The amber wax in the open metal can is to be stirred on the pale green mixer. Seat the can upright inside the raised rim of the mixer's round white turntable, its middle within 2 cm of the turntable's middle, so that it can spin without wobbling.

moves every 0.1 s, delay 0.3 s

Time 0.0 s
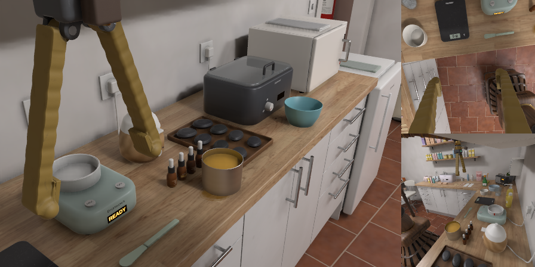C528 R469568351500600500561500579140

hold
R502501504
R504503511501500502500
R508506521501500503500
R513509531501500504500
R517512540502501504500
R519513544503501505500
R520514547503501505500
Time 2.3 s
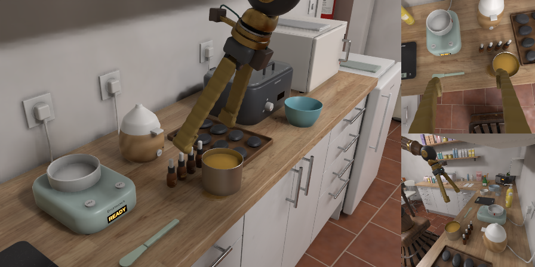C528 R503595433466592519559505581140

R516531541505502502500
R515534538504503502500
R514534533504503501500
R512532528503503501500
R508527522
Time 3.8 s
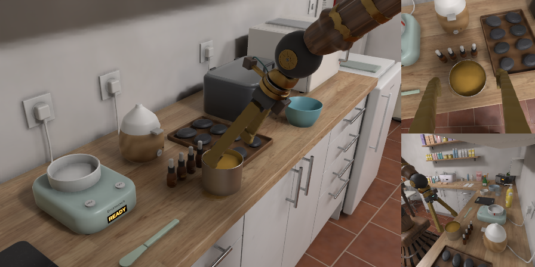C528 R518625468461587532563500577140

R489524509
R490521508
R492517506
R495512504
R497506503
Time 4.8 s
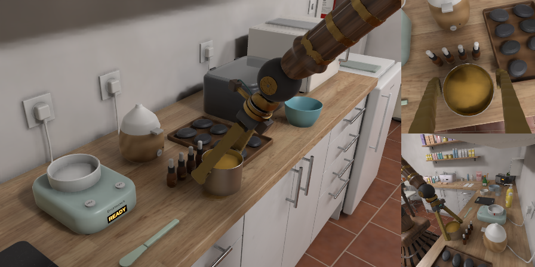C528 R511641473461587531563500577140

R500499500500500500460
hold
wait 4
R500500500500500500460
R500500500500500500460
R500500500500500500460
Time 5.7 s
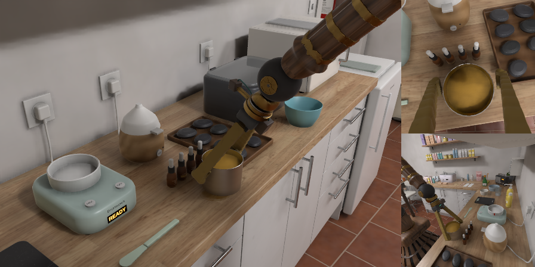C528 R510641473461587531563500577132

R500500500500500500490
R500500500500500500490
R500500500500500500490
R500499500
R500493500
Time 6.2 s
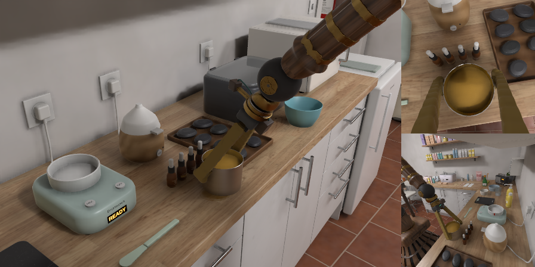C528 R510641473461587531563500577120

R500484500
R500472500
R501462500
R501453500
R499449500
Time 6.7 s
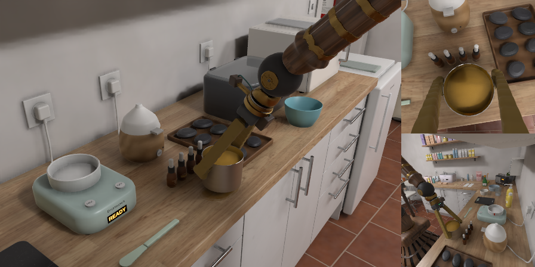C528 R510635473461587531563500577120

R492455498500499500500
R485466496500498500500
R483479496501498500500
R485488497501498501500
R491495498
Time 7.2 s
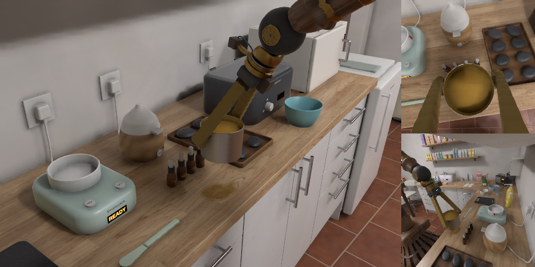C528 R507612472462587531562500578120

hold
R500499500
hold
R499499500
R493498498499499499500
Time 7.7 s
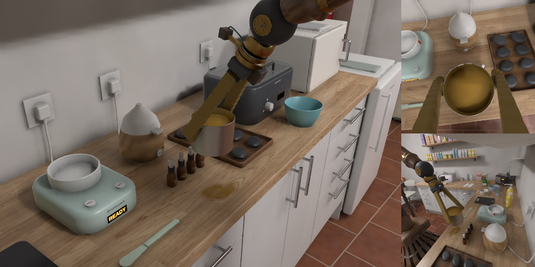C528 R503609471460586531561500579120

R484498496499498499500
R472498494500497500500
R462499493500496500500
R453498491499495500500
R448498490499494501500
R446498489500494501500
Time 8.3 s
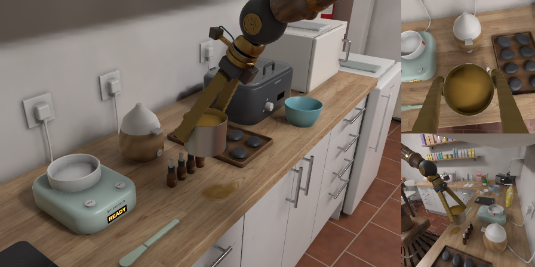C528 R494609469460587529558500581120

R446498489500495501500
R445499489499495501500
R445500489499495501500
R446501490500495501500
R446501489500495501500
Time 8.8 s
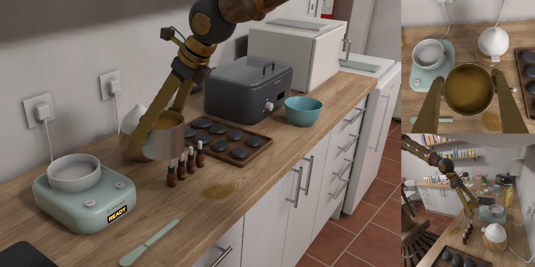C528 R469609465458587526552499586120

R446501489499495501500
R447502489499496501500
R452503491500496501500
R458503492500497501500
R469502494500498501500
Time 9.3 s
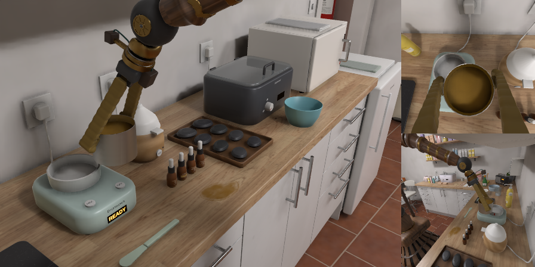C528 R436610458457588520543500590120

R479501496
R487500497499499501500
R493500498499499500500
R497499499
R498498500
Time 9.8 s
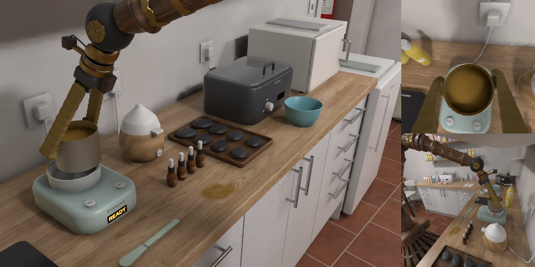C528 R419612455456588519540500592120

hold
R500499500
hold
hold
R500500499
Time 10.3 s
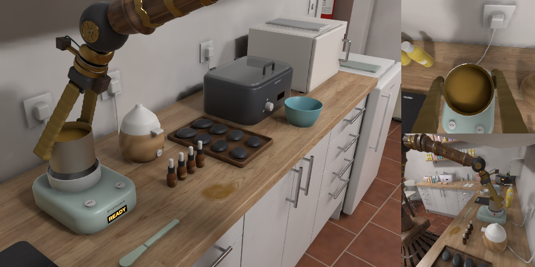C528 R416613455455588518539501592120

R500502498
R500504498
R501505499
R501507500
R500508500
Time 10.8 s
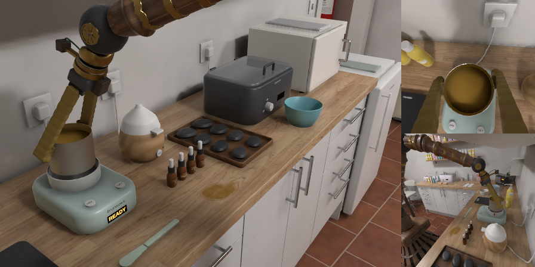C528 R416614454455588518539501592120

R500510500
R501511500
R501510500
R501507500
R501504500
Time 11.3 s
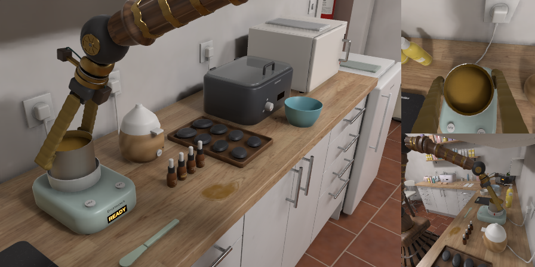C528 R416620454455588518539501592120

hold
hold
R500501500500500500520
hold
hold
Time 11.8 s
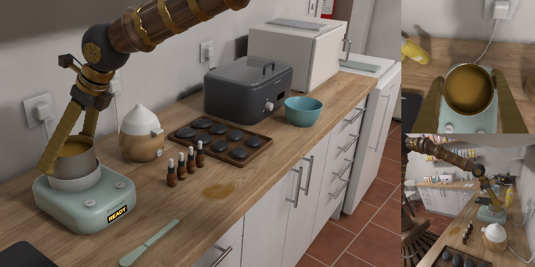C528 R416622454455588519539500592120

R500501500
hold
hold
hold
hold
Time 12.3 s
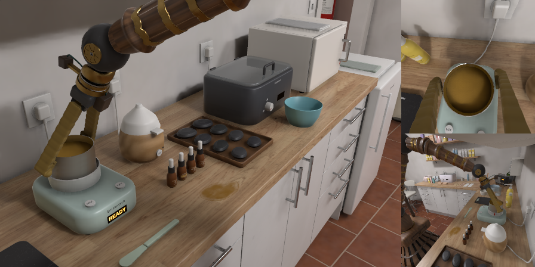C528 R416622454455588519539500592140

R501497499
R504491498
R508483497
R513475495
R518468493
R522464491
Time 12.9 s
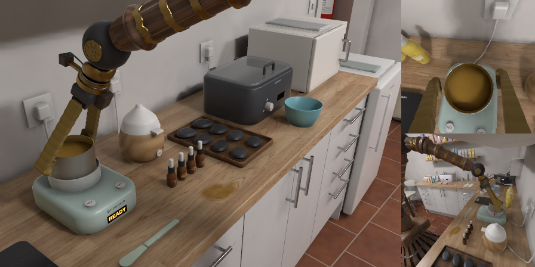C528 R417620454455587519539500592140

R527464489
R532469487
R535476486
R533483486
R527489488
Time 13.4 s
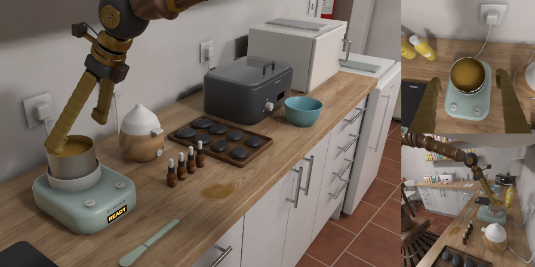C528 R429603449455587519539500592140

R520493492
R512496495
hold
hold
hold
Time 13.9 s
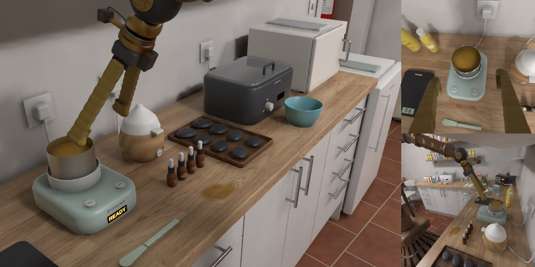C528 R444595443455587519539500592140

hold
hold
hold
hold
hold
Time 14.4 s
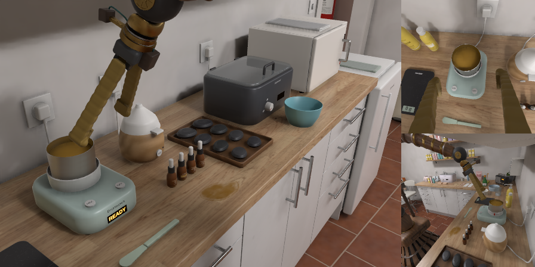C528 R444595443455587519539500592140

hold
hold
hold
hold
hold
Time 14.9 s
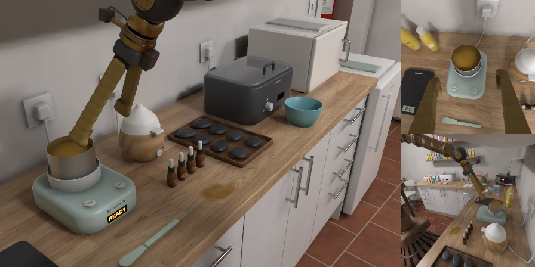C528 R444595443455588519539500592140

done
